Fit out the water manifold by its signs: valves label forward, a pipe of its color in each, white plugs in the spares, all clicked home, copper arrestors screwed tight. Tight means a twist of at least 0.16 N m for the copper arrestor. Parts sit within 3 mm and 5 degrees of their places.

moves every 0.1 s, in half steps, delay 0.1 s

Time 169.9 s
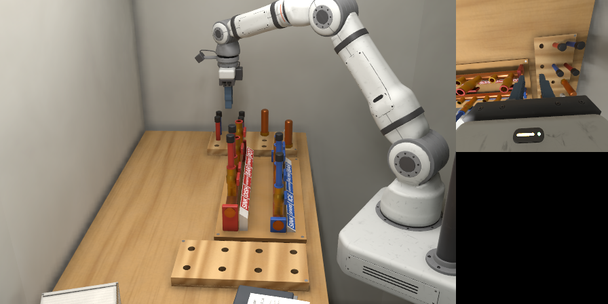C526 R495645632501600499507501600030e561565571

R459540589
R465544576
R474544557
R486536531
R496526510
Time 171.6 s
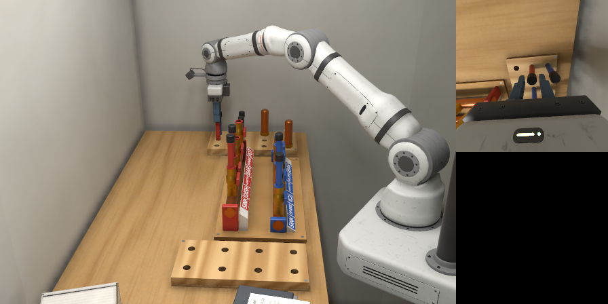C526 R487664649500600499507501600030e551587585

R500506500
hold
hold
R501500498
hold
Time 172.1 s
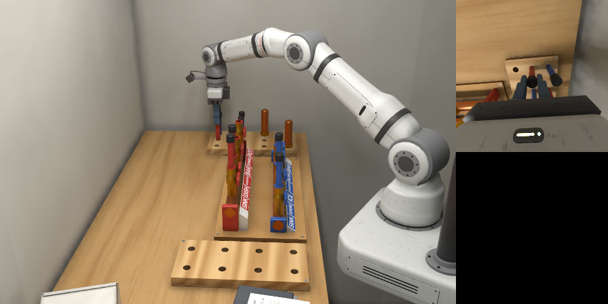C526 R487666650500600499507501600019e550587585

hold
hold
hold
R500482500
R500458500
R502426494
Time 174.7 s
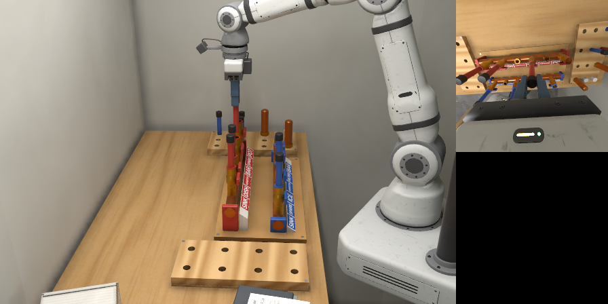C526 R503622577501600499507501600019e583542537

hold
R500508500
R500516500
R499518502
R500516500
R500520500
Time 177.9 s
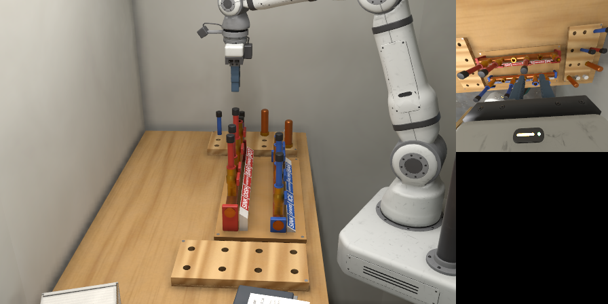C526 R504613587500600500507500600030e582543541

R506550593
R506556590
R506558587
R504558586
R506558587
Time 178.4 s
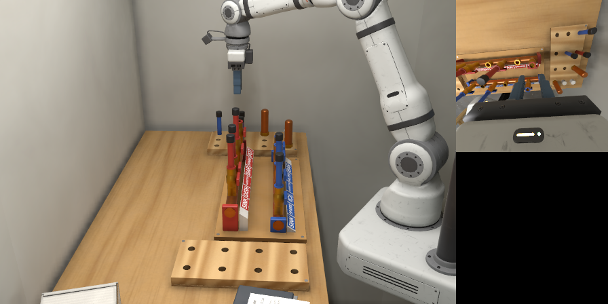C526 R505627611500600499507501600030e574550555

R506560587
R507560586
R507558586
R506558585
R505560582
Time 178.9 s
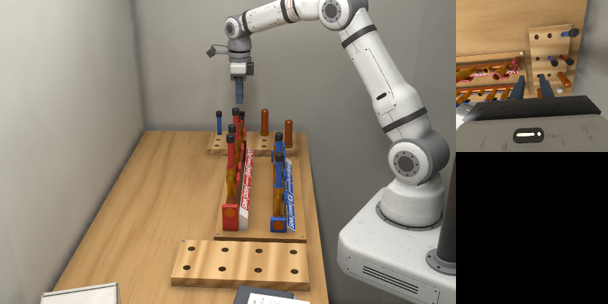C526 R506643635500600499507501600030e567561571

R504558568
R503552548
R502540525
R501526508
R500512500
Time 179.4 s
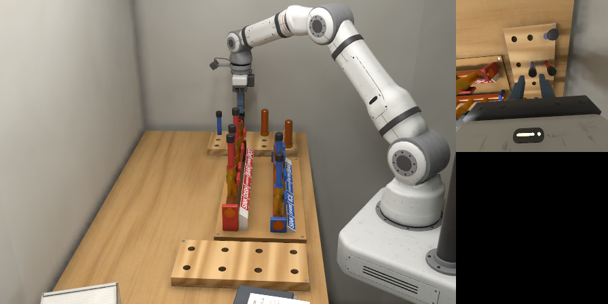C526 R507656648500600499507501600030e564570580

R501504498
hold
hold
R500514500
R500528500
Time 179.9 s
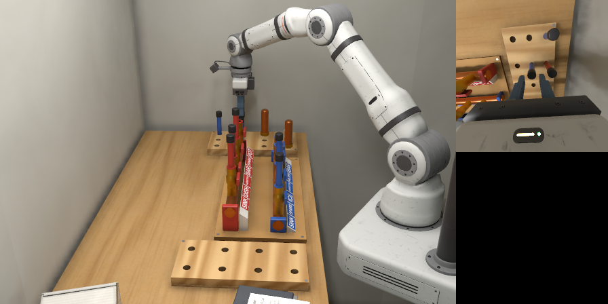C526 R507657648500600500507500600030e564570580

R500536500
R500530500
R501522498
R501512498500500500470
R500506500
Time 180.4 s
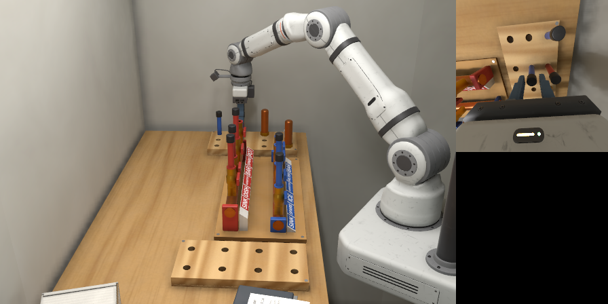C526 R507665648500600500507500600030e563572582

R500502500
R500502500
hold
hold
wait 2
R500482500
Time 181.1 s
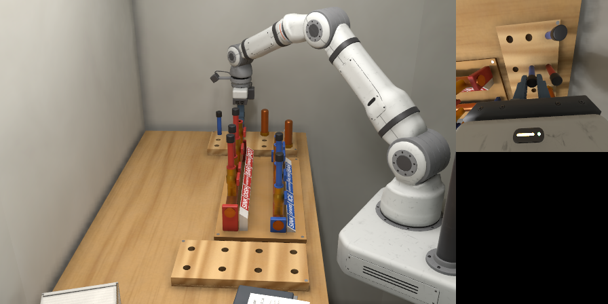C526 R507666648500600500507500600019e563572582

R501462498
R503430497
R504408493
R510400474
R518408452
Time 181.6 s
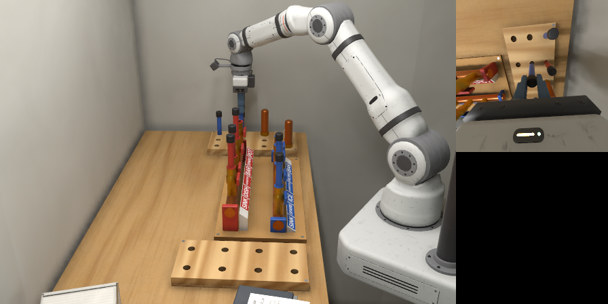C526 R508650647500600500507500600019e566566577

R528426429
R534442416
R536458407
R538470403
R539478401
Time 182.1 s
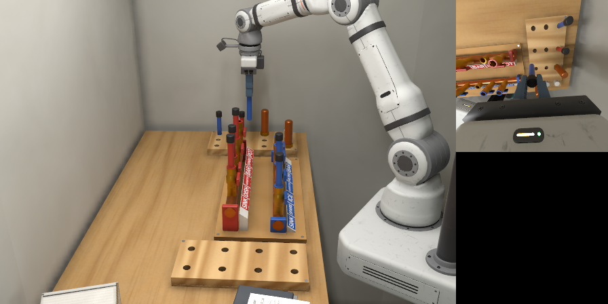C526 R516633626499600500507500600019e578549558

R542480401
R540480400
R540480400
R539480401
R538484403
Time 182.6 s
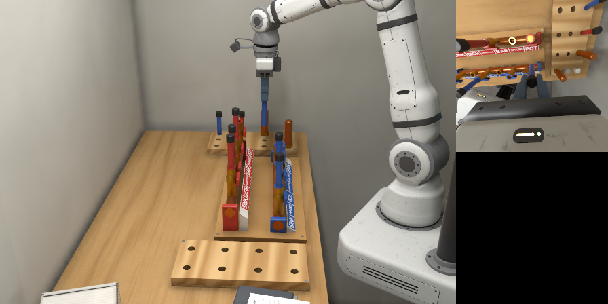C526 R527628599500600500507500600019e594540538

R533494414
R527506433
R515518462
R505522486
R498514499
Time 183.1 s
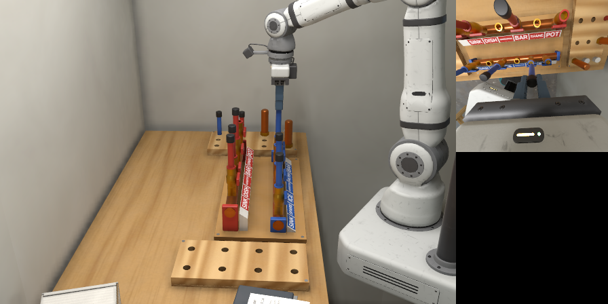C526 R534629582500600500507500600019e603537530

hold
hold
R502510501
R502518501
R500520500
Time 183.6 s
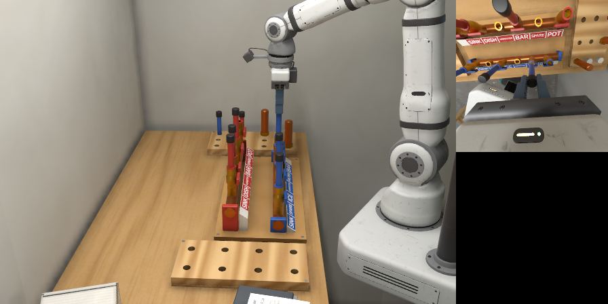C526 R534632582500600500507500600019e602538531

R500516500
R500520500
R500522500
R500522500
R500520500
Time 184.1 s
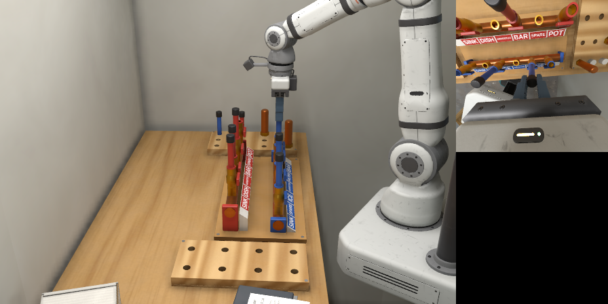C526 R534637582500600500507500600019e600538532

R500518500
R500518500
R500524500
R500530500
R500532500
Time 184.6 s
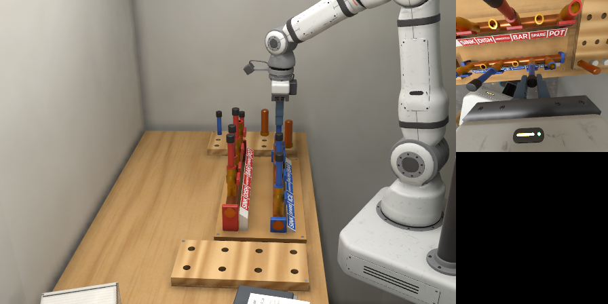C526 R534639582500600500507500600019e599538533

hold
hold
R499512502
R499498502
R500494500
hold
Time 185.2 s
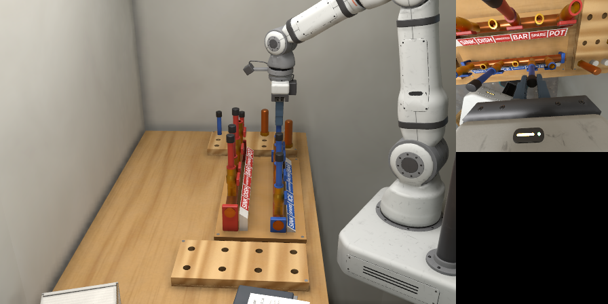C526 R534639582500600500507500600019e599538532

hold
R500496500500500500511
hold
hold
R500494500
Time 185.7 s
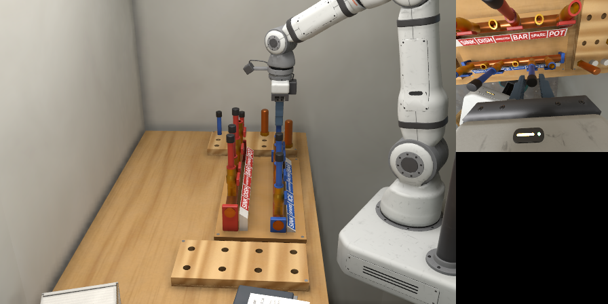C526 R534639582500600500507500600030e599538532

R500480500
R500462500
R497434503
R494416513
R478426540
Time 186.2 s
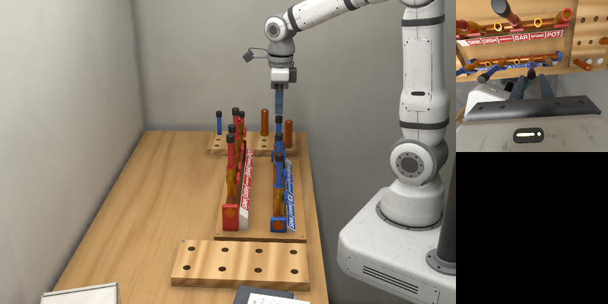C526 R533626583500600500507500600030e603537530

R463454566
R450492584
R449518588
R451532590
R449540588
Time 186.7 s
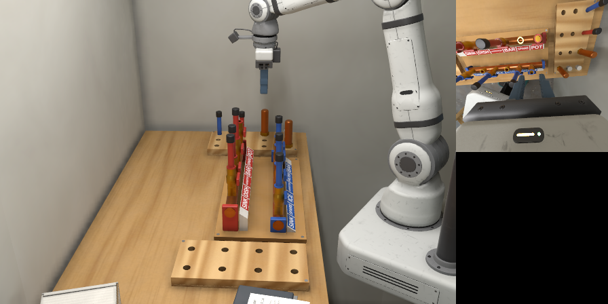C526 R521623604500600499507501600030e588542544

R450544587
R452544585
R452544585
R450544587
R450544587
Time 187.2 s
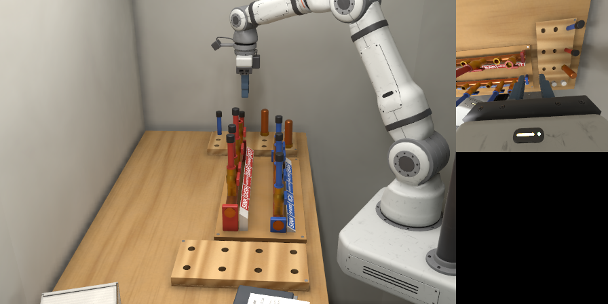C526 R508634627500600499507501600030e571555563

R452544585
R452544585
R452544585
R452544585
R454544582
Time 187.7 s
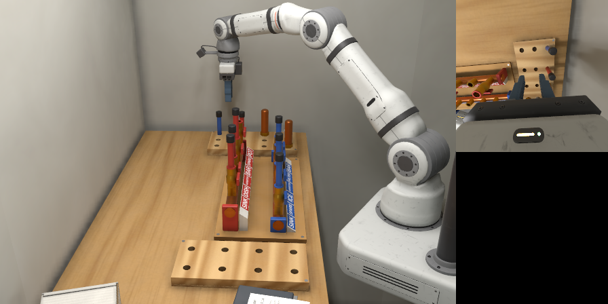C526 R495646650500600499507501600030e557577582

R462546568
R471546549
R485536527
R494526510
R499512502
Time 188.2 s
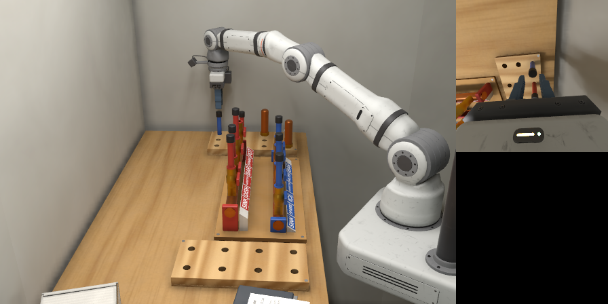C526 R488657661500600499507501600030e550598592

hold
hold
hold
R500514500
R502528501
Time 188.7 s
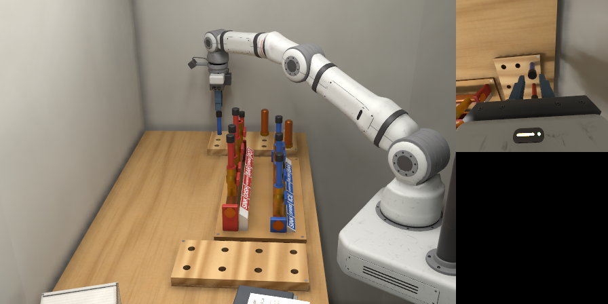C526 R488658661500600500507500600030e550598592

R502534501
R502530501
R500522500
R500512500500500500470
R500506500
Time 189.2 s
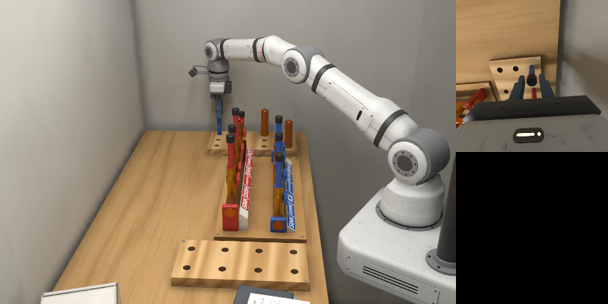C526 R488665662500600500507500600030e550599592

hold
hold
hold
hold
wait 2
R500480500
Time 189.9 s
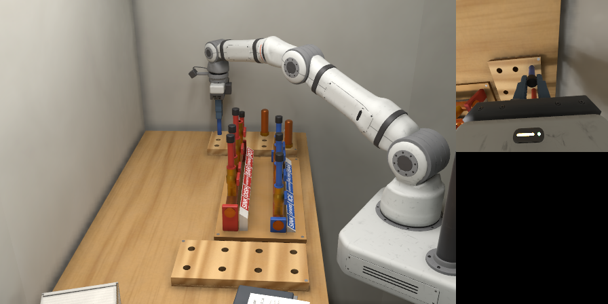C526 R488666662500600500507500600019e550599593

R501456498
R505424491
R513404482
R527402463
R541416441
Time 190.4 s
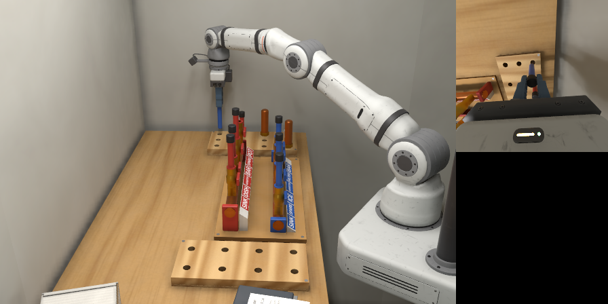C526 R490649659499600500507500600019e553588588

R553434424
R561450415
R564466412
R566474409
R566476406
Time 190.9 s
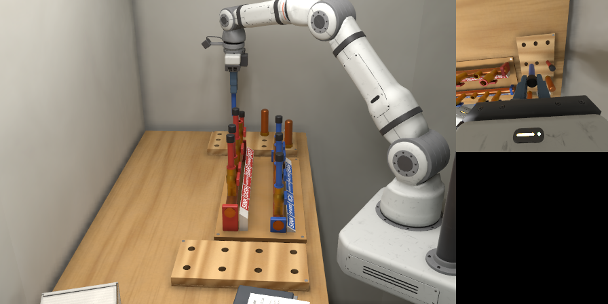C526 R505635638499600500507500600019e569558569

R568478408
R566478409
R566478409
R565478408
R564480409
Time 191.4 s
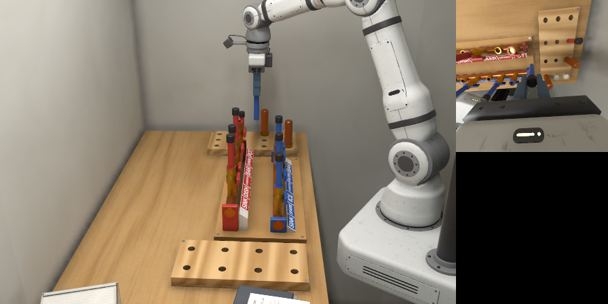C526 R523629613499600500507500600019e587543547

R557490420
R548502433
R529516461
R509522487
R500516500498500499500
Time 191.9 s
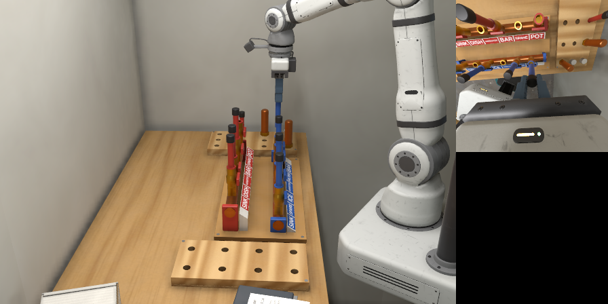C526 R535629597500600500507500600019e598539537

hold
hold
hold
R499510502
R500520503
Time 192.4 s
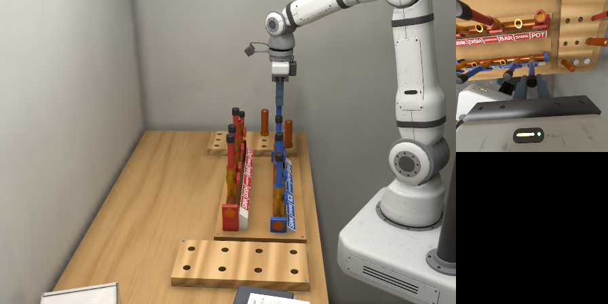C526 R535631597500600500507500600019e597539537

R500522503
R500518500
R500518500
R500522500
R500522500
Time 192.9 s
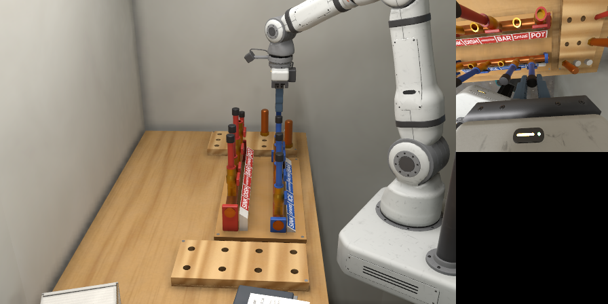C526 R535636597500600500507500600019e595539539

R500520500
R500518500
R500518500
R500526500
R500534500
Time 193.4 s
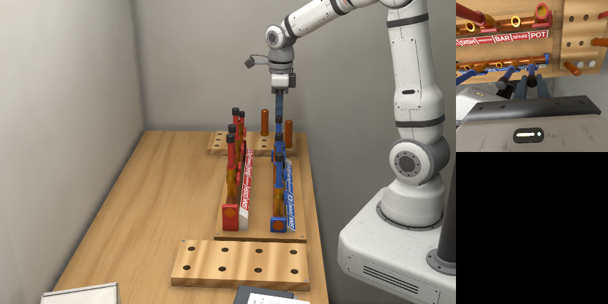C526 R535639597500600500507500600019e594540540

hold
hold
R499514502
R499498502
R500494500
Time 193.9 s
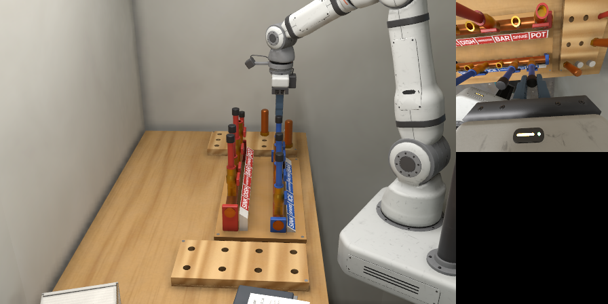C526 R535640597500600500507500600019e595540539

hold
hold
R500496500501500498511
hold
R500494500500500500500
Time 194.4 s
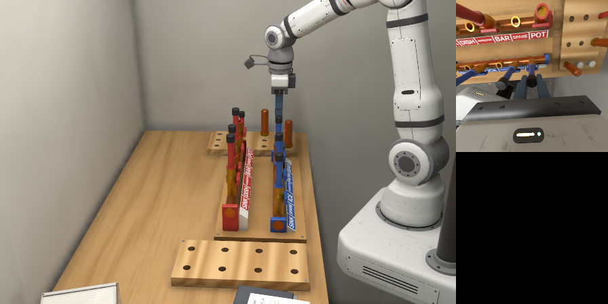C526 R535639597500600500507500600026e595540539

R502492501
R500480500
R500462500
R499434504
R495416514
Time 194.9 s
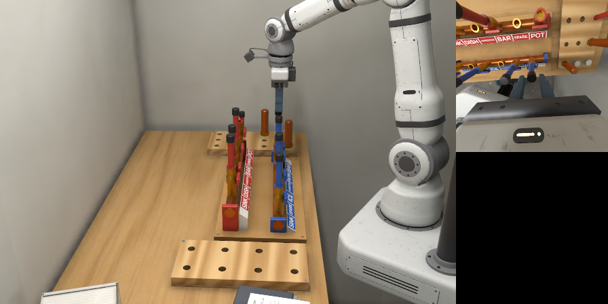C526 R534631597500600500507500600030e597539537

R483432541
R469466569
R462506589
R461532593
R463546590
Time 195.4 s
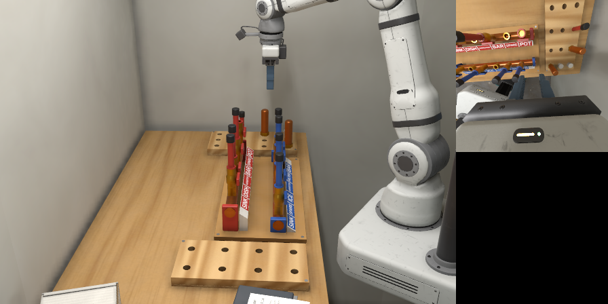C526 R527624615500600499507501600030e588543549

R463554590
R462558589
R463558587
R465556586
R465556586
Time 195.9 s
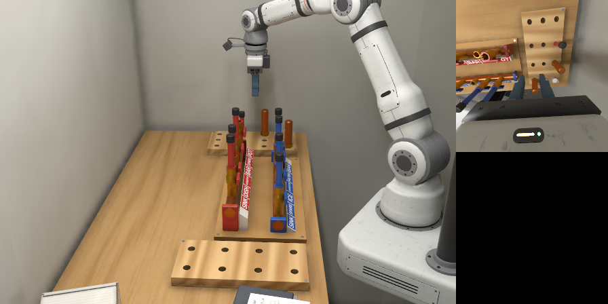C526 R517638639500600499507501600030e574557570

R463556587
R463556585
R471556570
R479554551
R489542528
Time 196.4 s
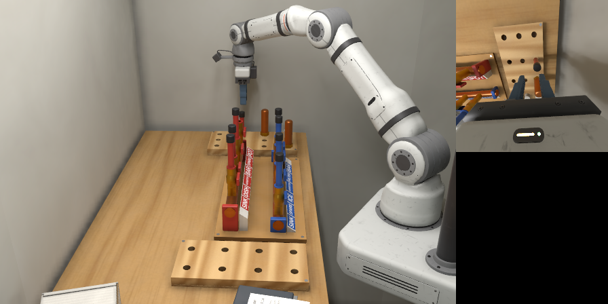C526 R509653658500600499507501600030e563576586

R496528510
R500514500
hold
hold
R500498500
R500500500
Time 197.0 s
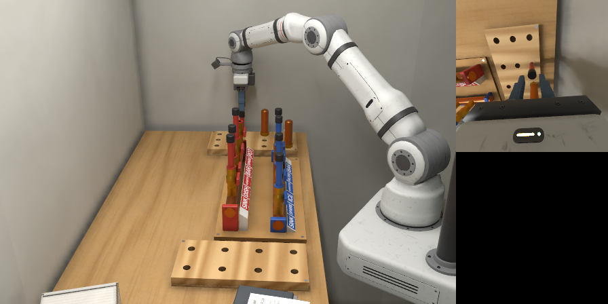C526 R508657660500600500507500600030e563578588

R500514500
R500528500
R499534502
R500530500
R500522500
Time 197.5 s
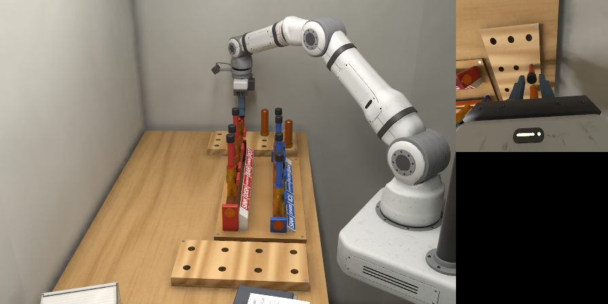C526 R508664660500600500507500600030e562580589

R500512500500500500470
R500506500
R501504498
hold
hold
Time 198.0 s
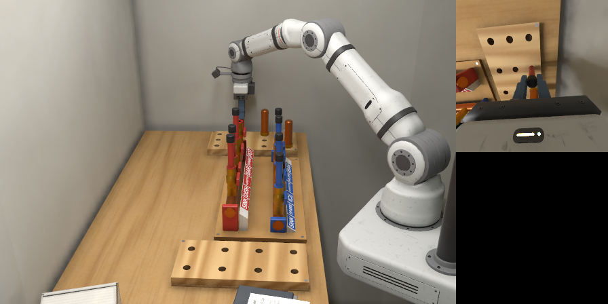C526 R508666660500600500507500600019e562580589

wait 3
R500484500
R500464500
R500432494
R501412487
R498402469
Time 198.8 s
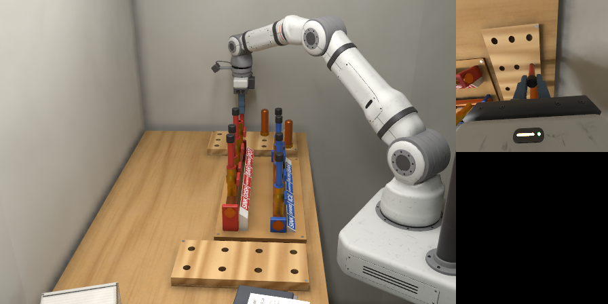C526 R508656659500600500507500600019e563576586

R497408452
R497420434
R496430422
R496440414
R495446408498500499500
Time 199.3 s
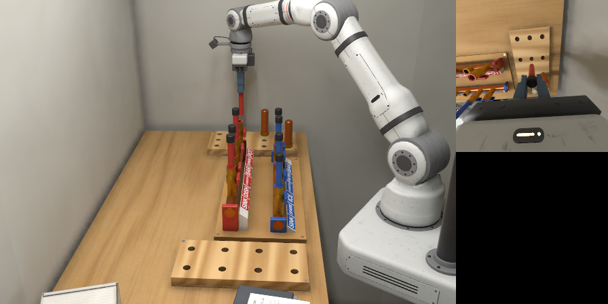C526 R507634643500600500507500600019e568561572

R495452405
R494456404
R495458403
R495460405
R496474419
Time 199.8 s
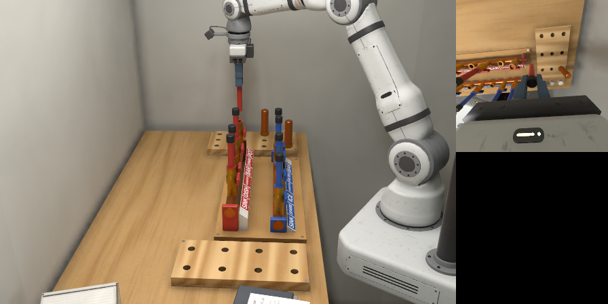C526 R506622618500600500507500600019e575550555

R497492436
R499510465
R498516487
R500514500
hold
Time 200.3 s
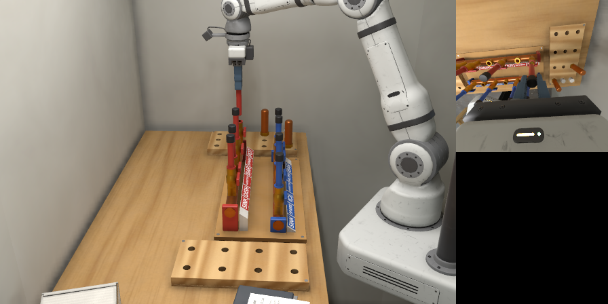C526 R505622606501600500507500600019e577547550

hold
R500498500
R500500500
R499508502
R499518502
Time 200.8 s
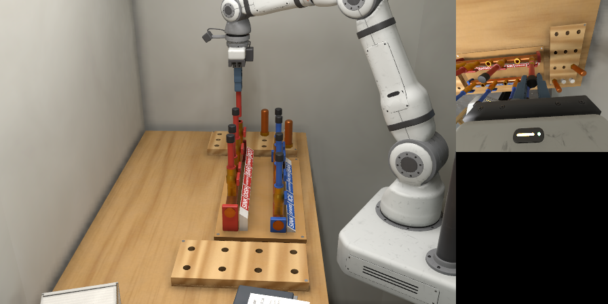C526 R505623607501600500507500600019e576547551

R499520502
R500516500
R500516500
R500522500
R500522500
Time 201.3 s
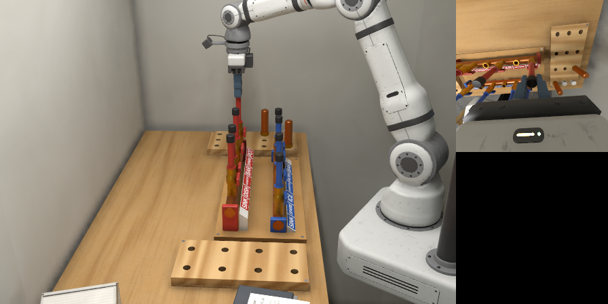C526 R505628607501600500507500600019e575548551

R500520500
R500520500
R500522500
R500530500
R500538500
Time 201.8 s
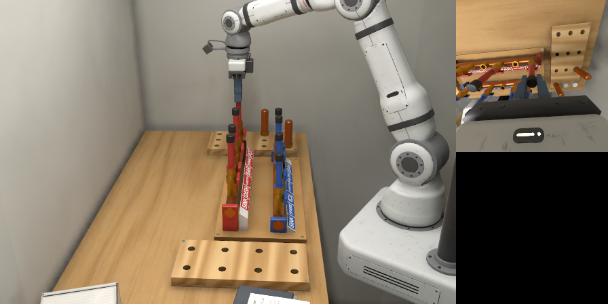C526 R505631607500600500507500600019e575548552

R500540500
R499538502
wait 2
R499516502
R499498502
R499492502
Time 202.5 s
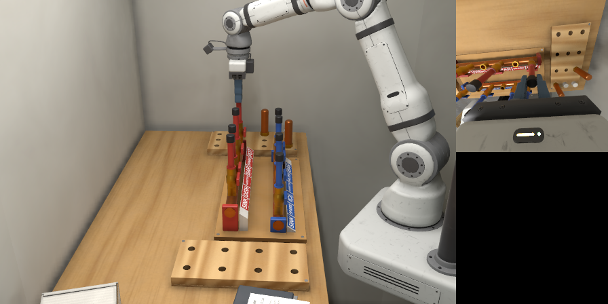C526 R505631607500600500507500600019e575548552

hold
hold
R501494498500500500511
hold
hold
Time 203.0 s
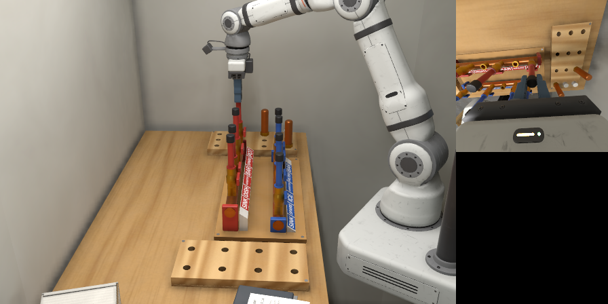C526 R505631607500600500507500600023e575548552

R501492498500500500511
R500482500
R500464500500502500500
R503438503500508500500
R508424507500514500500
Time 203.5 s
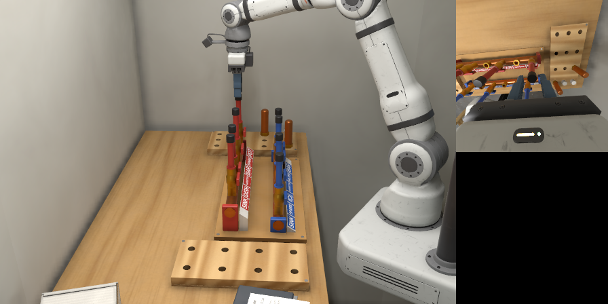C526 R505622607500600500509500600034e577547551

R523444520500518500500
R539480534500522500500
R551522548500526500500
R556552552500528500500
R557572550500528500500
